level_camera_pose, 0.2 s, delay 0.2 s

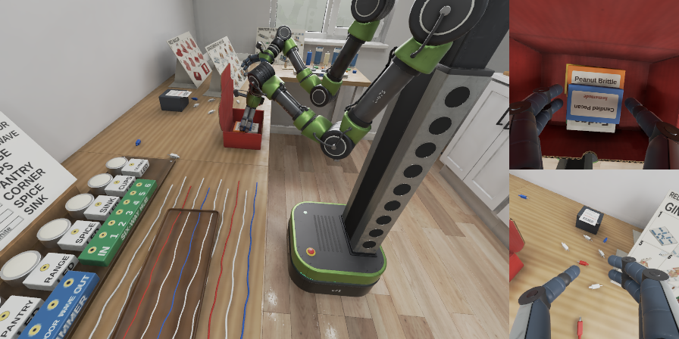R -32 312 1207, -85 53 3, -19 -36 91, 40, tips 0 -29 146, 12 28 147, -12 28 146. L -21 446 896, -27 96 2, 8 0 100, 90, tips 0 54 145, 12 -53 147, -12 -53 147. Base. Camera 506, 2 62 79, 100 -4 0
R492578552415553503481464591040t500500500i500500500m500500500 L495611474473596502508500600090t500500500i500500500m500500500 B500500500

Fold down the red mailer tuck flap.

L500600474473596502508500600090
